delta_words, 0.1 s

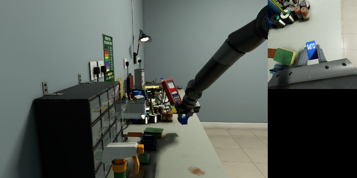R 247 333 991, -8 80 60, 99 0 13, 29. Camera 420, -1 17 99, 100 4 0

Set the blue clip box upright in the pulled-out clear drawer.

R left 13 up 47 near 17 ccw 9 close 2
